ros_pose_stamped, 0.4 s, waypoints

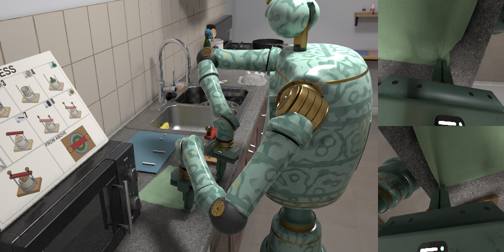R 284 -59 21, 11 -4 -99, 94 -32 12, 2. L 363 149 16, 6 -1 -100, -95 31 -6, 2. Base. Camera 128 1126 726, 20 -90 -39, -98 -21 -4
right_pose: {position: {x: 0.2838, y: -0.0588, z: 0.0212}, orientation: {x: 0.810, y: 0.583, z: 0.035, w: 0.050}}
right_gripper: {position: 0.0018}
left_pose: {position: {x: 0.3627, y: 0.1486, z: 0.0161}, orientation: {x: -0.587, y: 0.809, z: -0.022, w: 0.019}}
left_gripper: {position: 0.0018}
base: {forward: 0.0000, left: 0.0000, turn_left: 0.000}

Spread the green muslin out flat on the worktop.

right_pose: {position: {x: 0.2837, y: -0.0590, z: 0.0207}, orientation: {x: 0.810, y: 0.583, z: 0.034, w: 0.049}}
right_gripper: {position: 0.0000}
left_pose: {position: {x: 0.3621, y: 0.1488, z: 0.0148}, orientation: {x: -0.587, y: 0.809, z: -0.021, w: 0.019}}
left_gripper: {position: 0.0000}
base: {forward: 0.0000, left: -0.0001, turn_left: 0.000}
